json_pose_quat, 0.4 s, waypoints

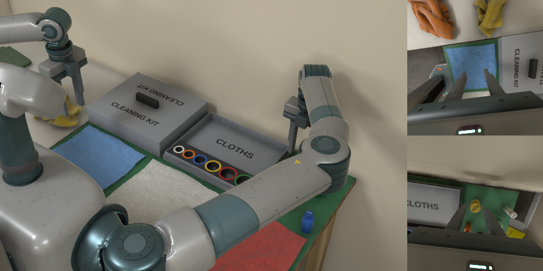R 775 -225 71, 0 0 -100, 0 -100 0, 53. L 442 352 188, 0 0 -100, 100 1 0, 52. Base. Camera -268 -618 1048, 62 44 -65, 58 -81 0
{"right": {"position": [0.775, -0.225, 0.071], "rotation": [0.000, -1.000, 0.000, 0.001], "gripper": 0.053}, "left": {"position": [0.442, 0.352, 0.188], "rotation": [0.003, 0.703, 0.711, -0.001], "gripper": 0.052}, "base": [0.000, 0.000, 0.000]}

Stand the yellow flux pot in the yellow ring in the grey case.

{"right": {"position": [0.775, -0.225, 0.070]}, "left": {"position": [0.440, 0.353, 0.188], "rotation": [0.001, 0.706, 0.708, -0.001], "gripper": 0.049}}
